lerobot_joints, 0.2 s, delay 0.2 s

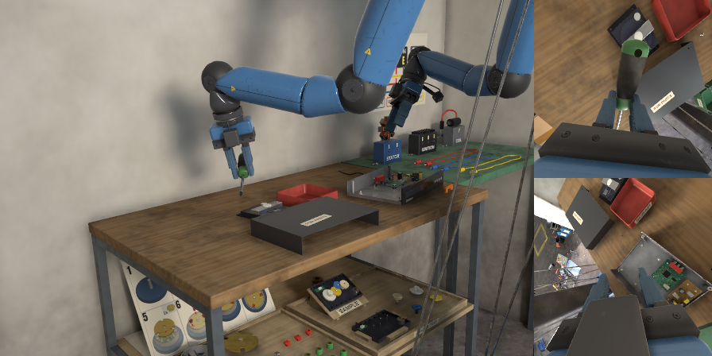R joints 14 7 98 39 -113 -57, 457 -177 205, -5 61 -79, 82 -42 -38, 54. L joints 23 15 86 13 -106 118, 493 342 156, 1 -23 -97, -66 -73 17, 26. Torso joints 807. Base. Camera -465 1035 427, 76 -61 -24, -63 -77 -4
{"right_j1.pos": 14.0, "right_j2.pos": 7.4, "right_j3.pos": 97.6, "right_j4.pos": 38.8, "right_j5.pos": -113.4, "right_j6.pos": -57.2, "right_grip.pos": 57, "left_j1.pos": 23.5, "left_j2.pos": 15.1, "left_j3.pos": 85.7, "left_j4.pos": 13.1, "left_j5.pos": -105.6, "left_j6.pos": 118.1, "left_grip.pos": 28, "t1.pos": 806.7, "forward.pos": 0.0, "left.pos": 0.0, "turn_left.pos": 0.0}

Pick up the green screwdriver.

{"right_j1.pos": 9.6, "right_j2.pos": 8.7, "right_j3.pos": 100.2, "right_j4.pos": 42.2, "right_j5.pos": -112.0, "right_j6.pos": -22.8, "right_grip.pos": 57, "left_j1.pos": 15.3, "left_j2.pos": 11.4, "left_j3.pos": 89.3, "left_j4.pos": 22.5, "left_j5.pos": -105.5, "left_j6.pos": 114.6, "left_grip.pos": 0, "t1.pos": 806.8, "forward.pos": 0.0, "left.pos": 0.0, "turn_left.pos": 0.0}
